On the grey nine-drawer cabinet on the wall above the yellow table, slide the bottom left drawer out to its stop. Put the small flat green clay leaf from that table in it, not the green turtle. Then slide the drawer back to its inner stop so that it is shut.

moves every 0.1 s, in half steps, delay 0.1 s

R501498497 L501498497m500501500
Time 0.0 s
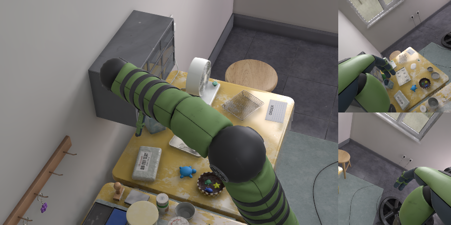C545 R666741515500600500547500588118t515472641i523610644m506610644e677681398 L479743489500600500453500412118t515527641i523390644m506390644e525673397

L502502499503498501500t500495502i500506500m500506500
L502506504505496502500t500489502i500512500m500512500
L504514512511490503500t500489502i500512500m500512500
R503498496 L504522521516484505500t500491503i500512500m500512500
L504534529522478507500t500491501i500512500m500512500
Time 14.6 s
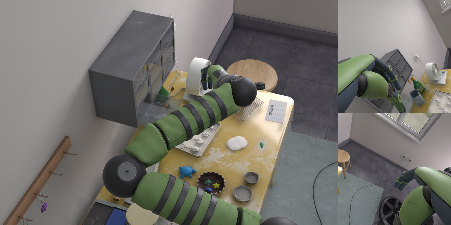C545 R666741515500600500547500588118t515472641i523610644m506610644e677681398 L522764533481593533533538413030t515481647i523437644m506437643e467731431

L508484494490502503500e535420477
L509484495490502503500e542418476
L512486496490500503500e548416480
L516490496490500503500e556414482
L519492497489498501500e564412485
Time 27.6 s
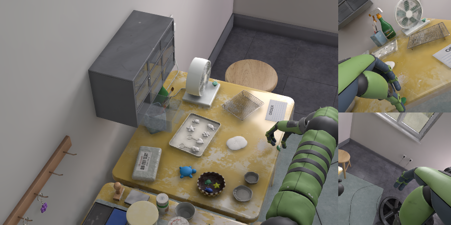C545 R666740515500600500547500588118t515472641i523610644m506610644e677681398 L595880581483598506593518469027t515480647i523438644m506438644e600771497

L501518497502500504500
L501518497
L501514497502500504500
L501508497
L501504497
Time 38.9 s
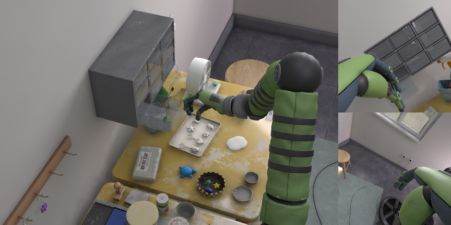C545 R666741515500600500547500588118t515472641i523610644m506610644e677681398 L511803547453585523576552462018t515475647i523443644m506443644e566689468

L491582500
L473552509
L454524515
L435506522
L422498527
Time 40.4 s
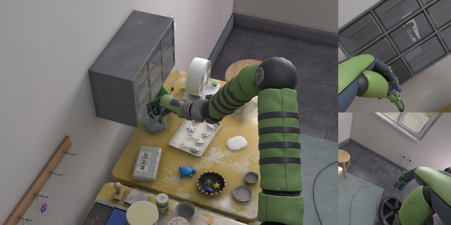C545 R666740515500600500547500588118t515472641i523610644m506610644e677681398 L479817559452585523576553462016t515475647i523443644m506447642e559708487

Lm500494502
L493500499m500492503
R499498498 Lm500491504
Lm500489504
L498500496t500505500i500495500m500482504
L505498493t500511500i500489500m500478503
L520494487t500513499i500487500m500475502
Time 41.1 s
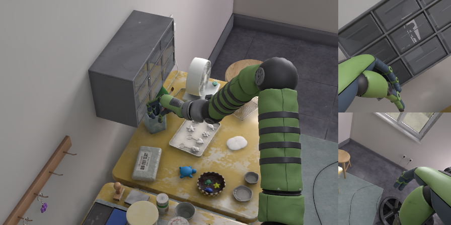C545 R666741515500600500547500588118t515472641i523610644m506610644e677681398 L479817559452584523576554463017t515476647i523442644m506447642e559709488

L535488482t500510500m501471502
L554480474m501474501
L574470468m501481501
L587462464m500503500
R503498496 L591454462m500514500
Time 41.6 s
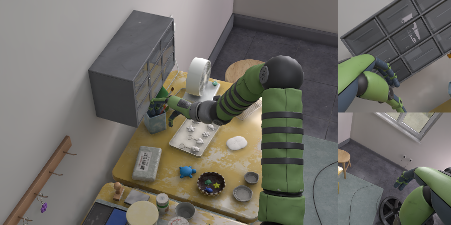C545 R666740515500600500547500588118t515472641i523610644m506610644e677681398 L487815556452585523576553463053t515489647i523429644m507413644e562704484

L584456463m499515499
L574460468m500509499
L559468474m500504500
L542474481
L527482486
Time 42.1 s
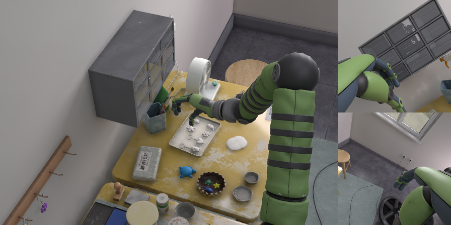C545 R666740515500600500547500588118t515472641i523610644m506610644e677681398 L504807549452585523576553462046t515489647i523429644m506428643e567694474

Le512494492
L506496495
hold
hold
hold
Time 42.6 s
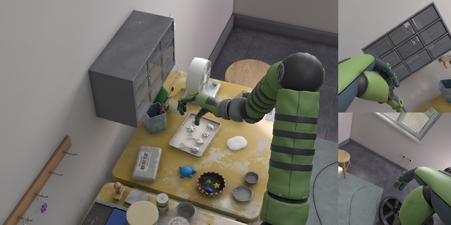C545 R666740515500600500547500588118t515472641i523610644m506610644e677681398 L508805548452585523576553462046t515490647i523429644m506429644e569692472

hold
hold
L499496498
hold
hold
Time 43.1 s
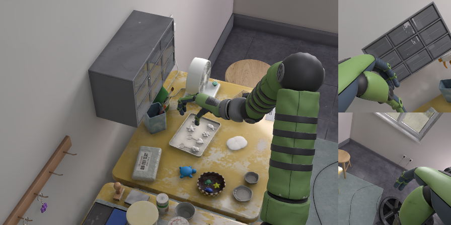C545 R666740515500600500547500588118t515472641i523610644m506610644e677681398 L507805548452585523576553462046t515490647i523429644m506429644e569692472

hold
hold
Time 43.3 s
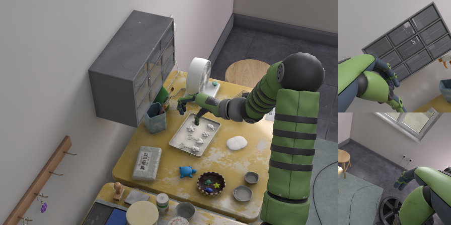C545 R666740515500600500547500588118t515472641i523610644m506610644e677681398 L507805548452585523576553462046t515490647i523429644m506429644e568692472

hold
hold
hold
hold
hold
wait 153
done
